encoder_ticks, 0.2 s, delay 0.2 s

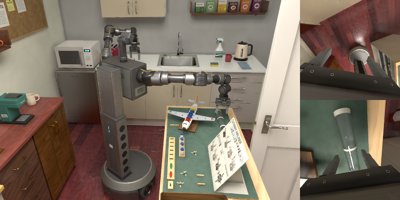R joints 106 69 -125 58 -76 15 -139, 439 -709 90, 0 0 -100, 62 -79 0, 68. L joints 139 35 -133 96 -76 37 140, 525 354 323, 0 0 -100, 0 -100 0, 110. Torso joints 748. Base. Camera -1176 -1394 1080, 66 60 -46, 66 -75 -2
3252,2831,629,2711,1185,2220,470,68,3625,2448,533,3135,1185,2465,3641,110,748,0,0,2048

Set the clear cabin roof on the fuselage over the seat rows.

3144,2823,641,2695,1285,2245,487,68,3625,2448,533,3135,1186,2465,3641,110,748,0,0,2048
